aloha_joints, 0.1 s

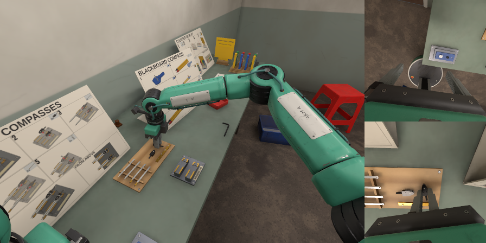R joints 112 48 -124 79 -72 76 13, 674 -404 24, 0 0 -100, 20 -98 0, 14. L joints 119 32 -92 105 118 -97 75, 492 92 238, 0 0 -100, 0 -100 0, 110. Torso joints 464. Base. Camera 325 53 579, 36 -70 -61, -89 -46 0
[2.085, 0.551, -1.598, 1.839, 2.058, -1.685, 1.310, 1.00, 1.948, 0.838, -2.160, 1.378, -1.260, 1.330, 0.225, 0.13, 0.464, 0.000, 0.000, 0.000]

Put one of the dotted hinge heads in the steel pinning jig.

[2.085, 0.552, -1.598, 1.840, 2.058, -1.684, 1.310, 1.00, 1.955, 0.837, -2.156, 1.377, -1.258, 1.340, 0.225, 0.00, 0.464, 0.000, 0.000, 0.000]
